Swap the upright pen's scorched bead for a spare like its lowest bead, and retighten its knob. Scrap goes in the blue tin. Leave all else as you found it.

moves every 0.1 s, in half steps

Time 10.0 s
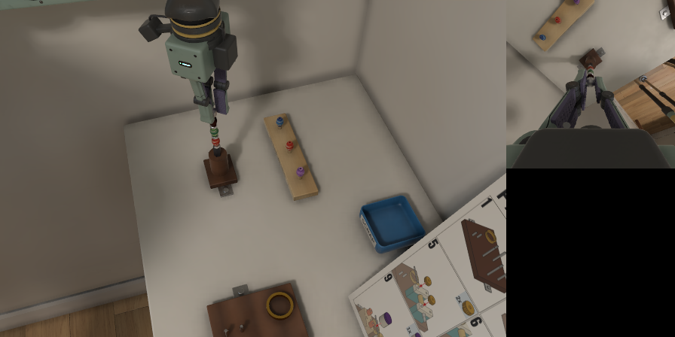C553 R477631378500600500460500408014e388584375

hold
R500500500500500500510
R500500500500500500508
hold
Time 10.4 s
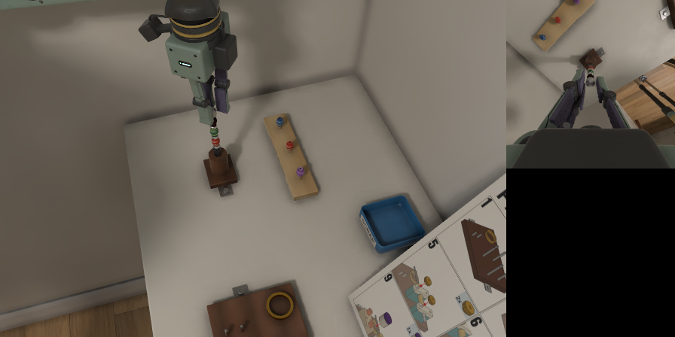C553 R477631378500600500460500408022e388584375

hold
R500500500500524500500
R500500500500568500500
R500502500500602500500e509540518
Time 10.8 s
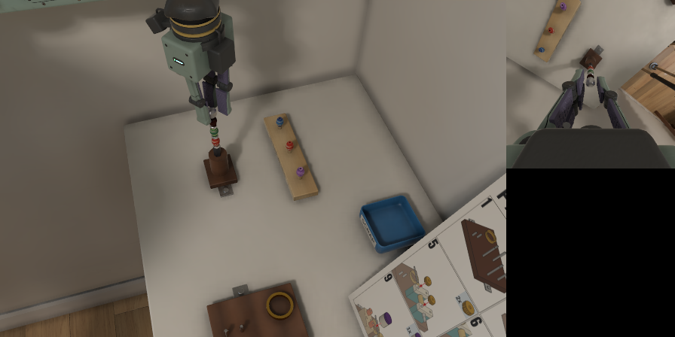C553 R477631378500600500433500426022e388586376

R500502500500610500500
R500500500501612502500
R500498500501610502500
R500500500500612500500
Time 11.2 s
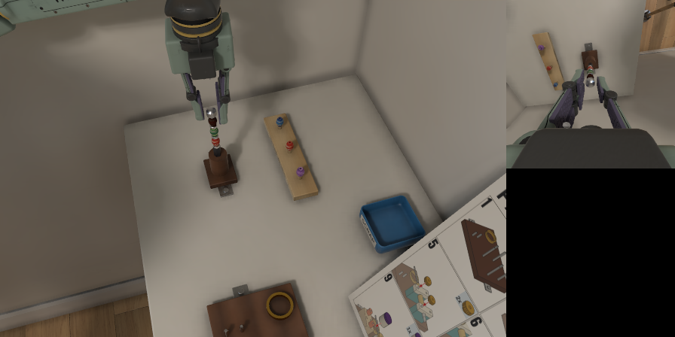C553 R477631378500600500400500500022e390594379

R501502502500612500500e502508503
R500502500500612500500
R499498498500614500500e498492497
R500500500500612500500
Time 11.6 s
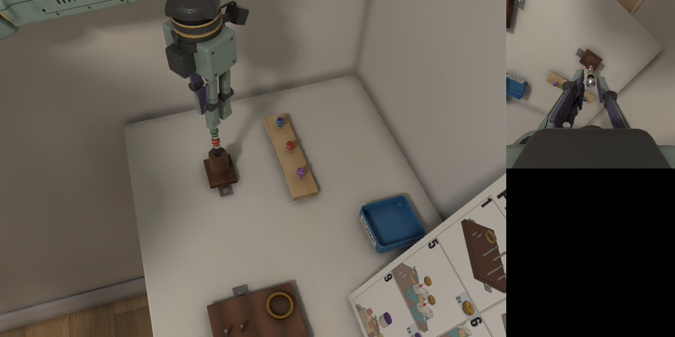C553 R477631378500600500433500575022e391595380

R500500500500610500500e499494498
R502500499500610500500e500498500
R500498500500612500500e497498499
R500500500500610500500e497498499
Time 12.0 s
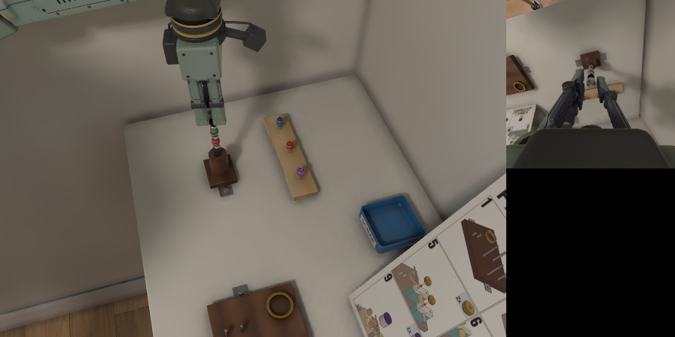C553 R477631378500600500509500600022e391595380

R500500500500612500500
R500500500500614500500e499496498
R500502500500614500500
R498500501500612500500e496494498
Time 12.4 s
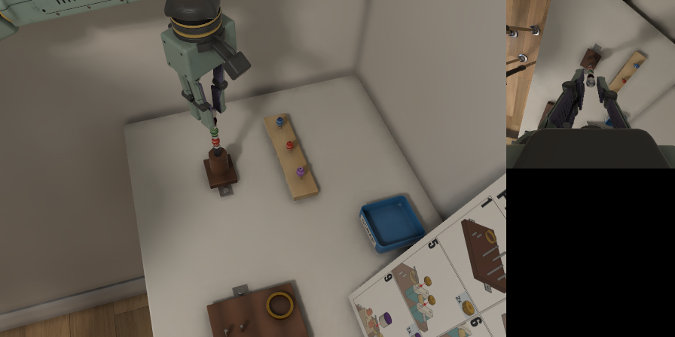C553 R477631378500600500580500560022e391595380

R500500500500612500500e497498499
R500498500500610500500e500498500
R502500499500612500500e500500500
R500502500500612500500e501504502
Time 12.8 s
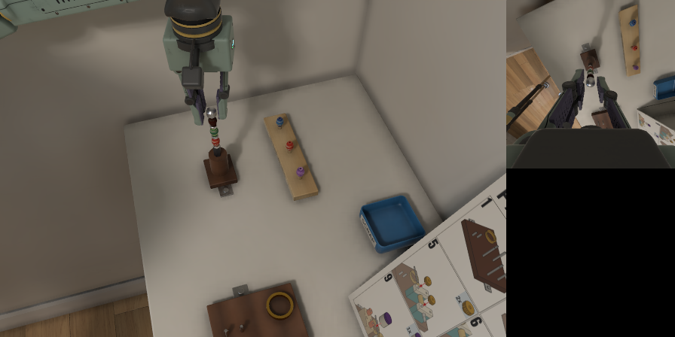C553 R478631378500600500598500482022e390595380

R500500500500614500500e499496498
R500500500500614500500
R500500500500610500500e505514504
R500502500500600500500e499496498
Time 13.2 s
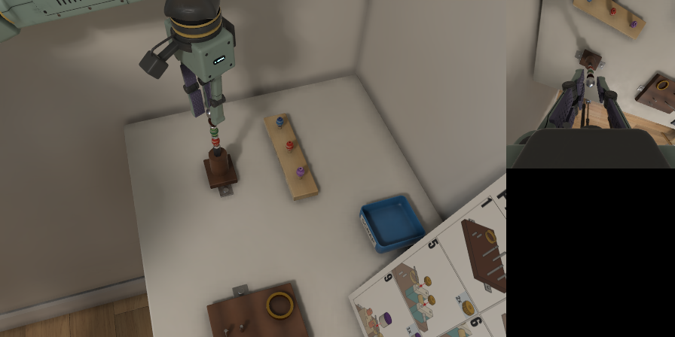C553 R477632378500600500553500415022e391596380

R500500500500582500500
R500498500500554500500
R500500500500524500500
hold
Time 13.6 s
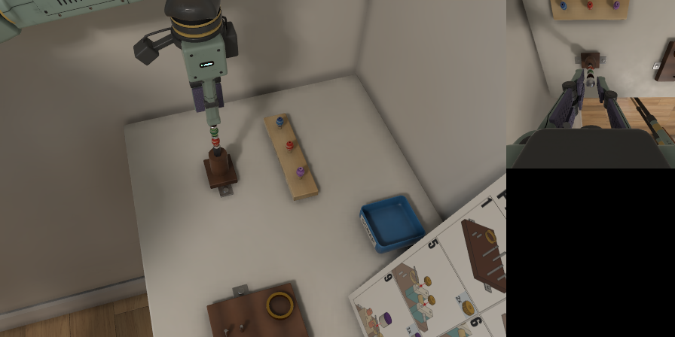C553 R477631378500600500523500403022e391597380

hold
R500500500500500500478
hold
hold
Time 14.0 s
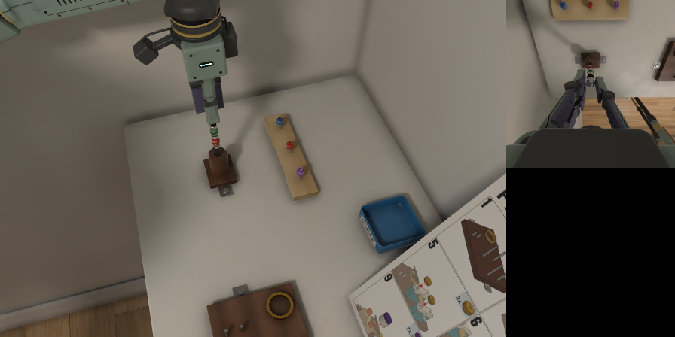C553 R477631378500600500523500403015e391597380

hold
hold
hold
hold
